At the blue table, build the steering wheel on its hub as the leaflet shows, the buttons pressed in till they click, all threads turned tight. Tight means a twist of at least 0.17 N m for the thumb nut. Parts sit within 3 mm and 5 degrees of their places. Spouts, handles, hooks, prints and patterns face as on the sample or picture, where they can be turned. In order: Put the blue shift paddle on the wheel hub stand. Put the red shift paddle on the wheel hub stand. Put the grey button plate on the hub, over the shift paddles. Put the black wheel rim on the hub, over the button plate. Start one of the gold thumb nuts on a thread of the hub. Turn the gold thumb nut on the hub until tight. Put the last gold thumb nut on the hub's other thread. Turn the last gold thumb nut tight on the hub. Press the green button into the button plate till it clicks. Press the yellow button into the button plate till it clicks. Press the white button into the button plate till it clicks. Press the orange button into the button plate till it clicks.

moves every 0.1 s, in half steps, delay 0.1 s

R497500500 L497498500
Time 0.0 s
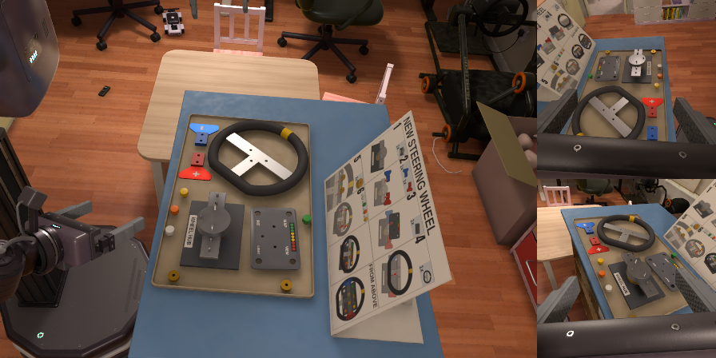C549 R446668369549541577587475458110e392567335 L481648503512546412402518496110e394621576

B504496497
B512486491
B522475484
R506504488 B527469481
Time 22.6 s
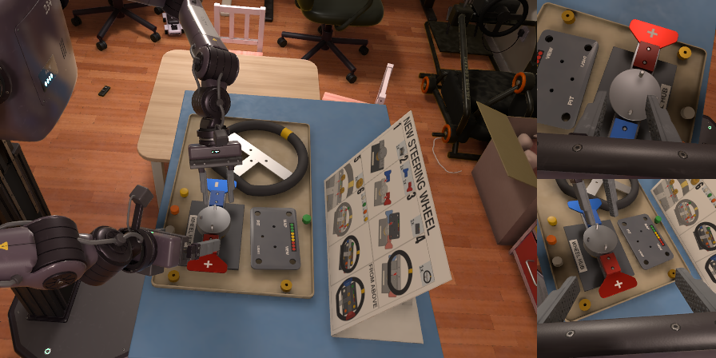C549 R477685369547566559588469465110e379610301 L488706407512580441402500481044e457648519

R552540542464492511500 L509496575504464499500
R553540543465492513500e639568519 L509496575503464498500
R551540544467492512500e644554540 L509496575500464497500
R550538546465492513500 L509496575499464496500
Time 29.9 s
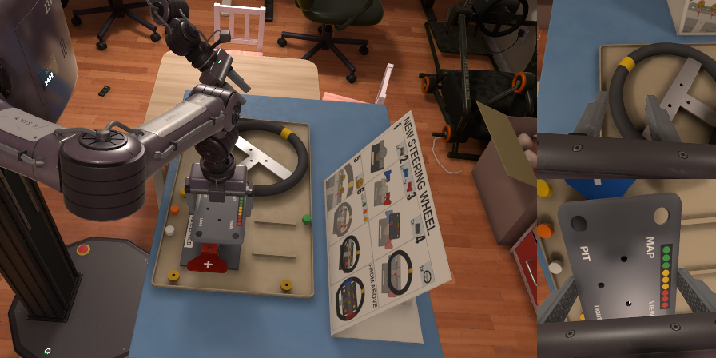C549 R488707402504600500600496496110e458609340 L499701493574566486482500402044e405624562

R492512499
R496508498
hold
hold
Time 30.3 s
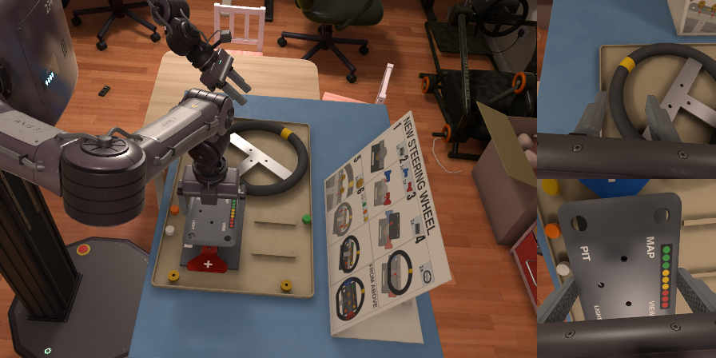C549 R485710402503600500600497497110e458611340 L500701493574566486482500402044e405624562

hold
R499500498
R500502500500500503500
R500504500
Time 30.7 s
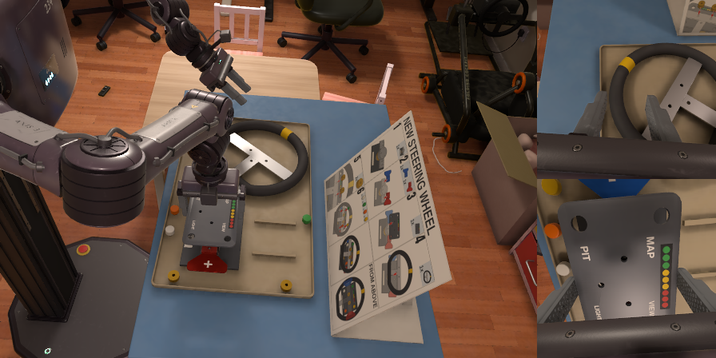C549 R485710402503600500600497497110e458611340 L500701493574566486482500402044e405624562

R499506498
R496510498
R496512498
R499514498
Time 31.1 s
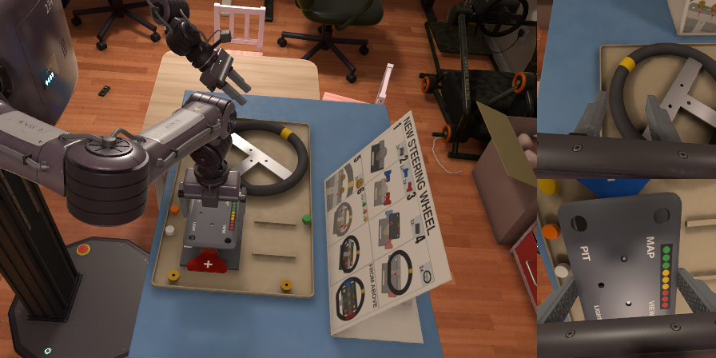C549 R485713403502600500600498497110e458612341 L500701493574566486482500402044e405624562

R499512498
R499510498
R499508498
hold
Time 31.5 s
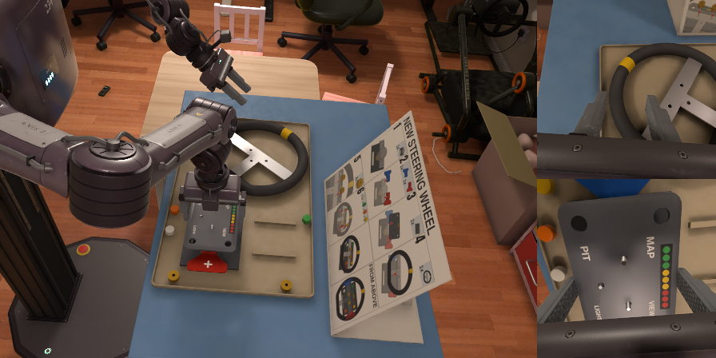C549 R485715403502600500600498497110e459614341 L500701493574566486482500402044e405624562

hold
R496500498500500500510
hold
R499502498500500497500
R499504498499500491500
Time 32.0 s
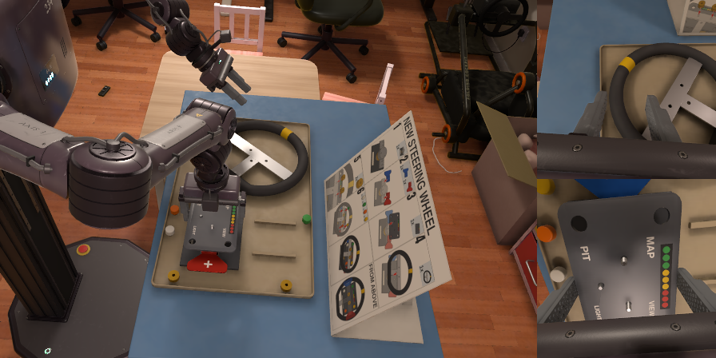C549 R485716403502600500600498497110e459614341 L500701493574566486482500402044e405624562

R500508497500502486500
R500514497500500483500
R503520498500500480500
R503524498499500478500
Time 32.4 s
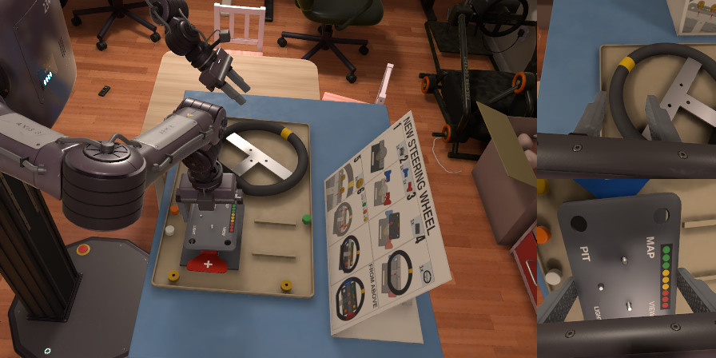C549 R485715403512599500599488497110e458614340 L499700493574566486482500402044e405624562

R505526497499502478500
R507526495499502478500
R504504499500500483500
R494490499
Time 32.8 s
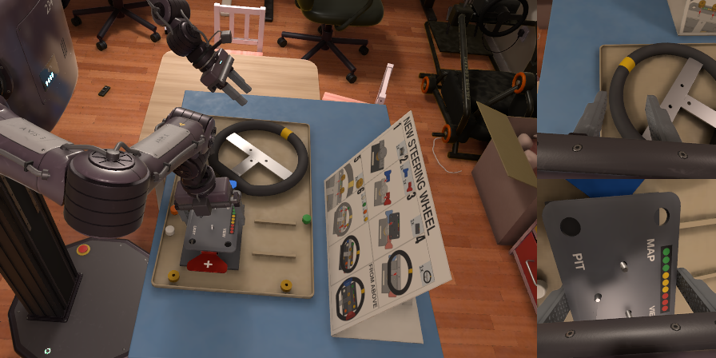C549 R487719402525597499597475496110e458616339 L500701493574566486482500402044e405625561

R492484499
R492484499
R493484497
R493482497
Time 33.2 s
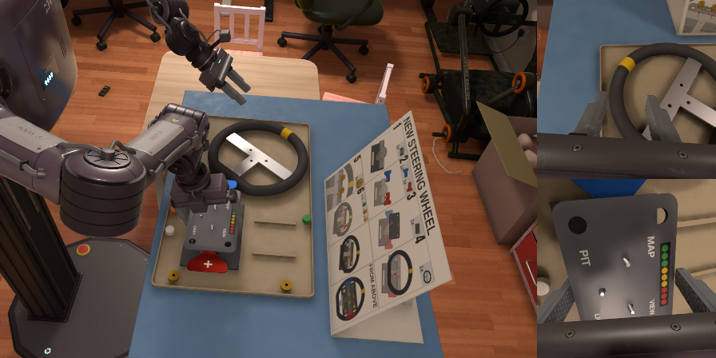C549 R486716403527596499596473496110e457615338 L499701493574566486482500402044e405624562

R493478497
R492476499
R492474499
R492474499
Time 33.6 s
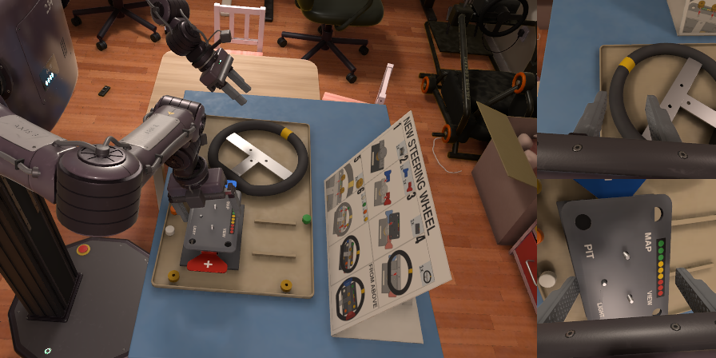C549 R484712403527596499596473497110e456612337 L500701493574566486482500402044e405624562

R493482497
R496492498
hold
hold
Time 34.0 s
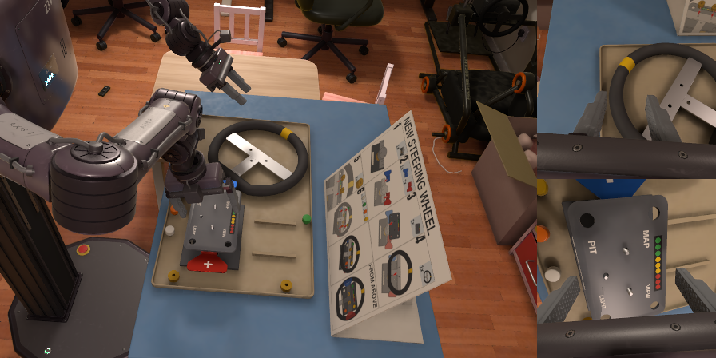C549 R484709402527596499596473496110e456610337 L500701493574566486482500402044e405624562

hold
R499488498 L500502490501500502504
R499480496 L505510479503502505500
R501478477502506496500 L507518468509508513500
R503480453505514494500 L508522463516512523500
